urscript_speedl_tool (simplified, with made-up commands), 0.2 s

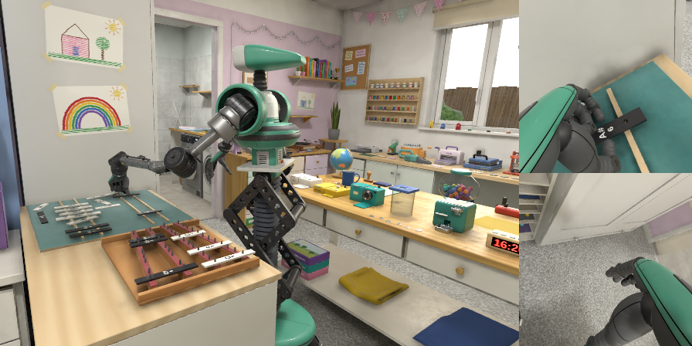R -205 379 1771, 27 96 6, -93 24 29, 96, tips 15 -12 123, 21 106 124, 4 106 125, -13 107 122, -28 104 102. L -603 427 1464, 16 98 13, 62 1 -78, 16, tips 17 -25 107, 17 -69 108, 7 -43 74, -10 -40 66, -21 -39 60. Base. Camera 442, 1 20 98, 100 -3 0

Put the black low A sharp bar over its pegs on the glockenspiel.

right: speedl(in_tool([0.000, 0.000, 0.000, 0.00, 0.00, 0.00]), a=5)
right: rq_move(0)
right: set_thumb([0.000, 0.000, 0.000])
right: set_index([0.000, 0.000, 0.000])
right: set_middle([0.000, 0.000, 0.000])
right: set_ring([0.000, 0.000, 0.000])
right: set_little([0.000, 0.000, 0.000])
left: speedl(in_tool([-0.005, -0.001, 0.014, 0.00, 0.00, 0.00]), a=5)
left: rq_move(212)
left: set_thumb([0.000, 0.000, 0.000])
left: set_index([0.000, 0.000, 0.000])
left: set_middle([0.000, 0.000, 0.000])
left: set_ring([0.000, 0.000, 0.000])
left: set_little([0.000, 0.000, 0.000])
set_base([0.000, 0.000, 0.00])
